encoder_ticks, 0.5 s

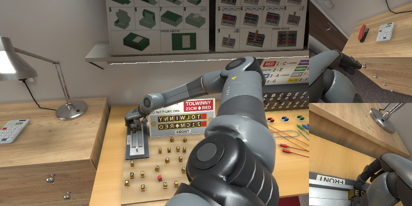R joints 45 98 -81 96 -56 17 145, 516 -398 926, 0 0 -100, 95 31 0, 5, tips 16 31 123, 25 60 125, 6 45 64, -14 43 56. L joints 42 56 -21 124 51 -99 50, 569 209 1183, 0 0 -100, -100 0 0, 96, tips 17 13 122, 29 -106 123, 6 -107 125, -18 -107 121. Torso joints 725. Base. Head -51 38. Camera 105 -67 1494, 50 -62 -61, -78 -63 0
2555,3161,1126,3143,1414,2239,3703,5,16,31,123,25,60,125,6,45,64,-14,43,56,2530,2687,1814,3455,2628,921,2619,96,17,13,122,29,-106,123,6,-107,125,-18,-107,121,725,0,0,2048,1469,2475

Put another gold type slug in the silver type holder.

2500,3220,1182,3192,1561,2281,3498,7,17,29,123,25,62,125,6,44,70,-14,41,62,2530,2687,1814,3456,2628,920,2620,96,17,13,122,29,-106,123,6,-107,125,-18,-107,121,725,0,0,2048,1471,2475
